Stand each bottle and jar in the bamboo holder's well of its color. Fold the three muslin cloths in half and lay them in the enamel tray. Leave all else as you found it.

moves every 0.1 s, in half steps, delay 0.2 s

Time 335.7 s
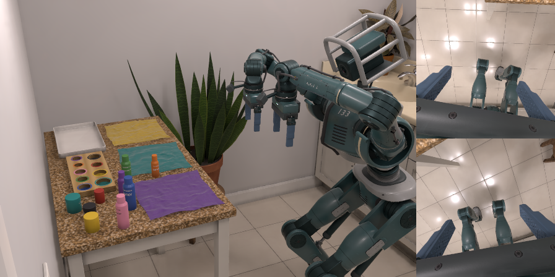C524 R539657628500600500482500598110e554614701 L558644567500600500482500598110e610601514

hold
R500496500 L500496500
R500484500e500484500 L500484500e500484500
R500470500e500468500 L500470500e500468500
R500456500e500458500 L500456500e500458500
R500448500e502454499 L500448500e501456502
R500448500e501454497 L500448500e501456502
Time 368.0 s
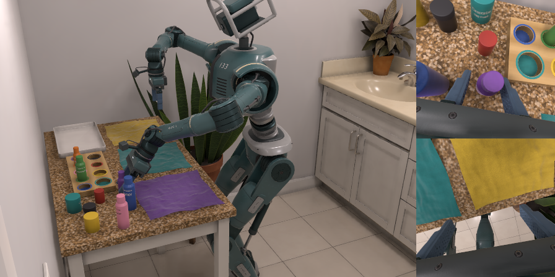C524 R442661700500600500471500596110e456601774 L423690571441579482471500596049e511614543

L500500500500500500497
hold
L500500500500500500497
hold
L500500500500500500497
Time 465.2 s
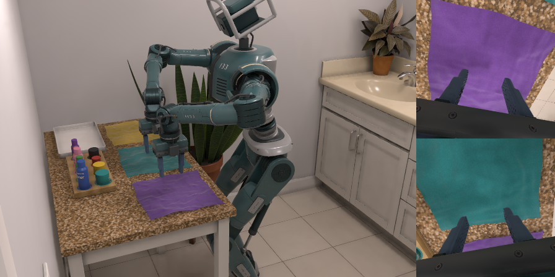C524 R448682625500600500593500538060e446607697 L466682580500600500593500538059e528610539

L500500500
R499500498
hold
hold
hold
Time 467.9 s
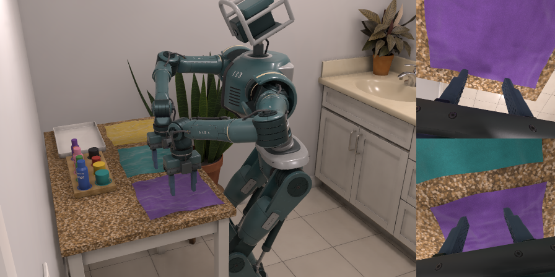C524 R459683596500600500593500538060e458608669 L478683552500600500593500537059e539612511

R502530499 L501532497
R501532497 L501532497
R499530498 L502532499
R500528500 L500528500
R500524500 L500524500
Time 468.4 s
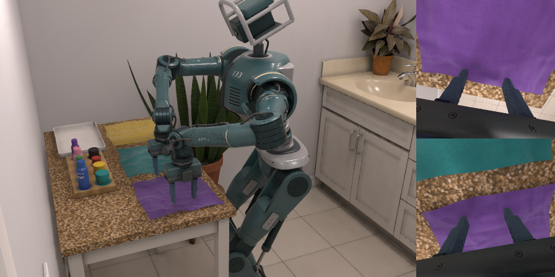C524 R459691596500600500593500538060e458612667 L478691552500600500593500537059e538614511

R500518500 L501518497
R500512500 L502512499e498512501
L500506500
hold
hold
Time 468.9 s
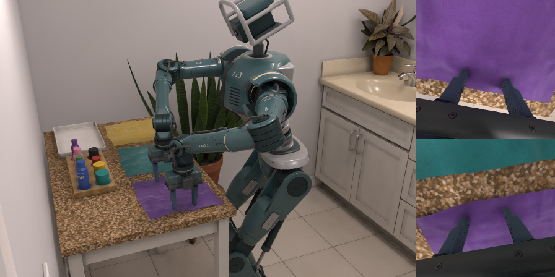C524 R459696596500600500593500538060e458616667 L478696552500600501593500537059e537616511

hold
R500502500
R500504500 L500504500
R500506500 L500506500
R500506500 L500506500
R500508500 L500506500
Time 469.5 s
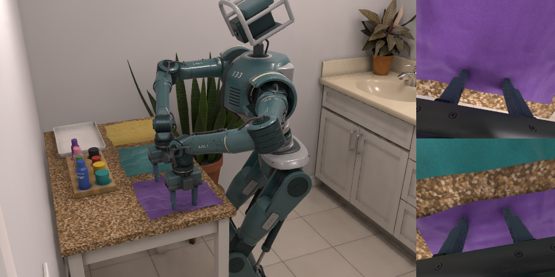C524 R459697596500600500593500538060e458616666 L478697552500600501593500538059e537616511

R500508500 L500506500
R500506500 L502506499
R500508500 L500508500
hold
R500506500 L500506500
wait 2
R500506500500500500495 L500506500500500500496
hold
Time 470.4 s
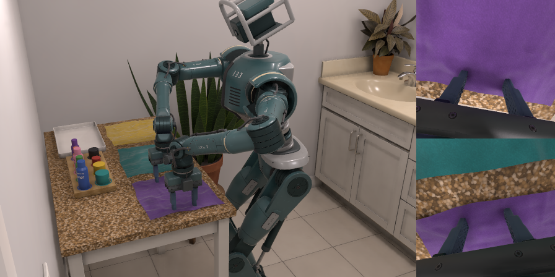C524 R459698596500600500593500538060e458617666 L478698552500600500593500538059e536616511

hold
L500504500
R499506498500500500494 L500506500500500500495
hold
hold
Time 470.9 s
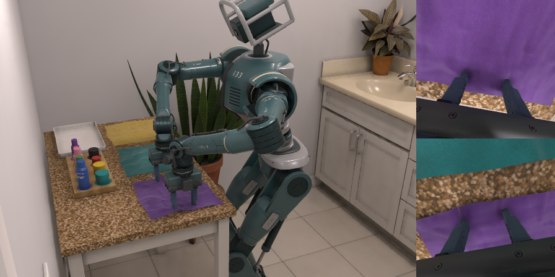C524 R459698596500600500593500538056e458617666 L478698552500600500593500538055e536616511

hold
R500504500500500500495 L500506500500500500494
R500506500
hold
hold
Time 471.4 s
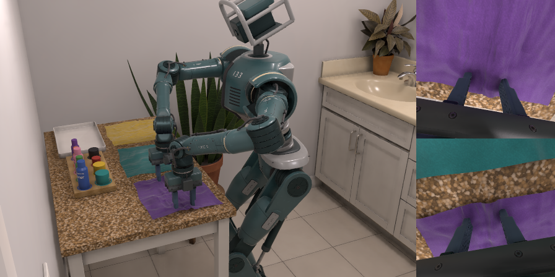C524 R460698596500600500593500538045e458617666 L478698552500600500593500538045e536616511

R498506501500500500495 L500504500500500500495
L500506500
hold
hold
R498506501500500500494 L499506498500500500495
hold
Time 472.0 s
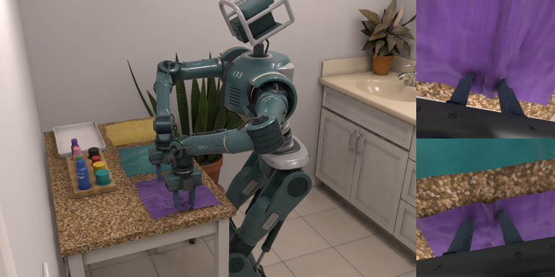C524 R460698596500600500593500538041e458617666 L478698552500600500593500538041e536616511

hold
hold
R498506501500500500495 L499506498500500500494
hold
hold
hold
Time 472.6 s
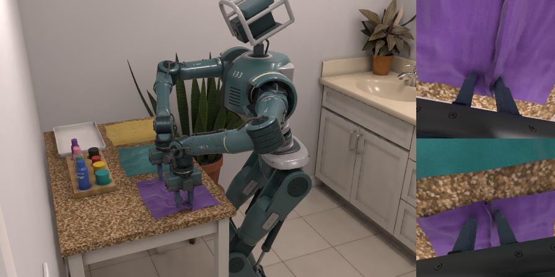C524 R460698596500600500593500538031e458617666 L478698552500600500593500537031e536616511

R497506499500500500495 L500506500500500500495
hold
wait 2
R498506501500500500494 L499506498500500500495
hold
hold
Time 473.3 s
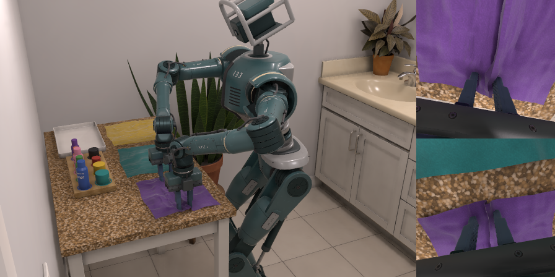C524 R459698596500600500593500538023e458617666 L478698552500600500593500537022e536616511

hold
R500508500500500500495 L499506498500500500494
hold
R498506501
hold
R498506501500500500495 L502506499500500500495
hold
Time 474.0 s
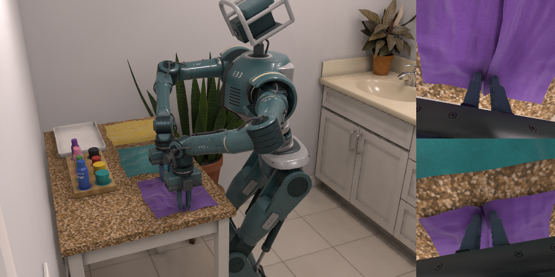C524 R459698596500600500592500538017e458617666 L478698552500600500593500537016e536616511

hold
hold
R498506501500500500496 L499506498500500500496
hold
hold
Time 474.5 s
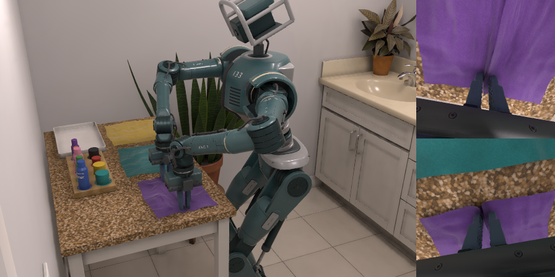C524 R459698596500600500592500538012e458617666 L478698552499600500593501537012e536616511

hold
R498508501500500500497 L499506498499500498497
hold
hold
R498506501
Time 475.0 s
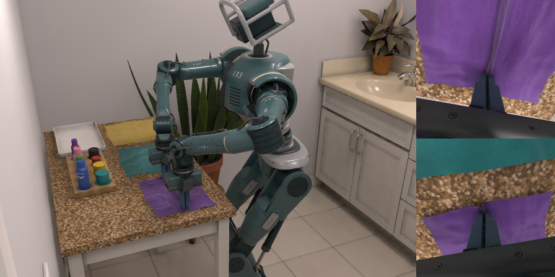C524 R459698596500600500592500538003e458617666 L478698552500600500593500537002e536616511

R498506501500500500497 L499508498500500500497
L499506498
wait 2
R498504501 L499504498
R498502501 L499502498
R498496501 L500496500
R500490500 L500490500
R500484500 L500482500
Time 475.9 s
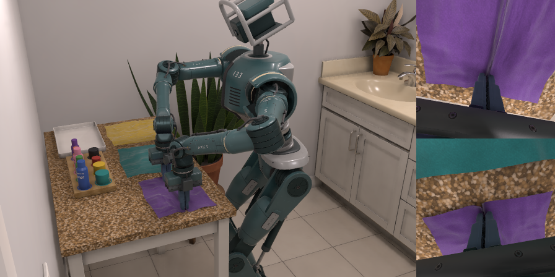C524 R459698596500600500592500538003e458617667 L478698552500600500593500537002e536616511

R500478500 L500478500
R500476500 L500476500
R500472500 L500474500
R499470498 L500472500
R499468498502502499500 L500468500
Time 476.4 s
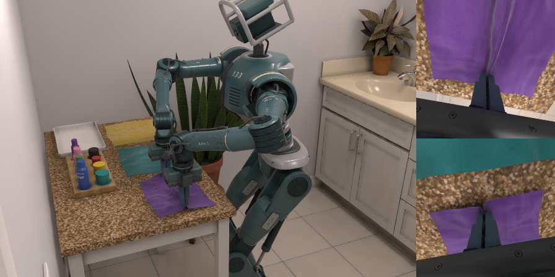C524 R459694596500600500592500538003e458614667 L478693552500600500593500537002e537616511

R500468500 L500466500
R500466500 L498466501502498499500
R500464500 L498466501
R500462500 L500464500
R500464500 L501464502
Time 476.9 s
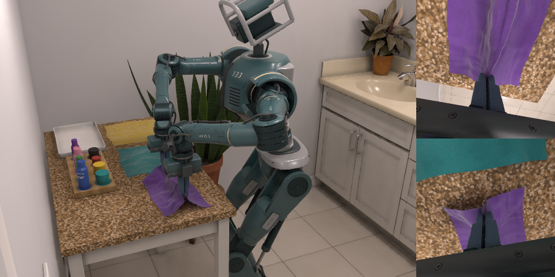C524 R459686596500600500593500537003e458610668 L478685552500600500593500537002e540614510

R500464500 L500464500
R500464500 L500464500
R500464500 L498464501
R500466500 L499466503e502486499
R499468498 L500468500e499484503
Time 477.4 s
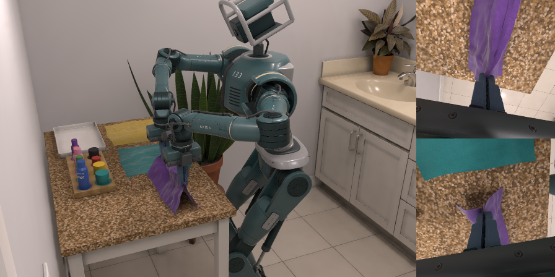C524 R459675596500600500593500537003e458605669 L478675552500600500592500538002e541613510

R500470500 L500470500
R500472500 L500472500
R500474500 L500474500
R500478500 L498478501
R500482500 L498482501
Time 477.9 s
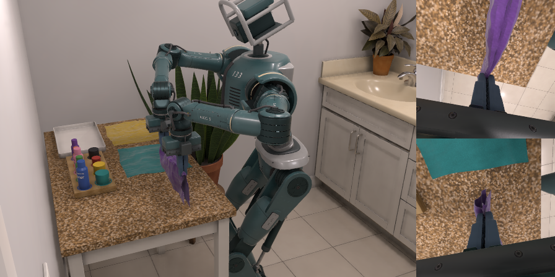C524 R459666596500600500593500537003e459600670 L478666552500600500593500538002e541610510

R500484500 L500486500
R500490500 L500490500
R500494500 L500494500
hold
hold
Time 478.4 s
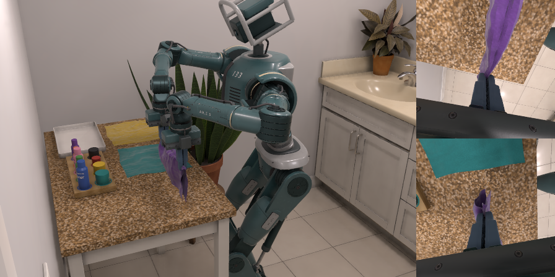C524 R459662596500600500593500537003e459598670 L478662552500600500592500538002e541609511

hold
hold
hold
B500499500
B502496500
B505491500
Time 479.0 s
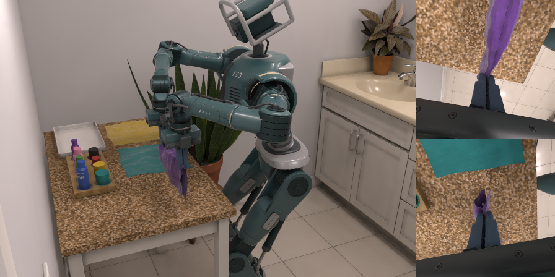C524 R459662596500600500593500537003e459598670 L478661552500600500592500538002e541609511

R498500501 B509485500
B512479500
B515474500
B517470500
B519467500
